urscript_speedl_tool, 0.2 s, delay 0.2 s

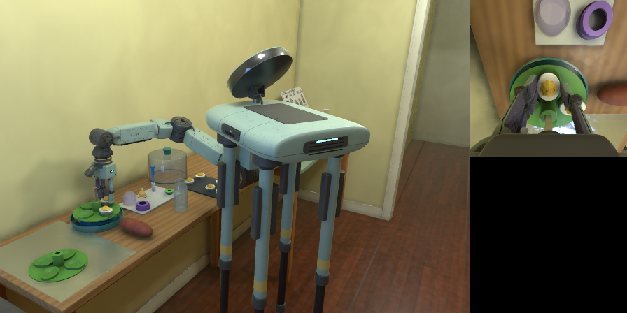R -494 676 1414, 0 100 -1, 86 0 -51, 40. Base. Camera 755, 1 33 94, 100 -3 0

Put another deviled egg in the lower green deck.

speedl(in_tool([-0.002, -0.005, 0.001, 0.02, 0.01, 0.00]), a=5)
rq_move(137)
set_base([0.000, 0.000, 0.00])
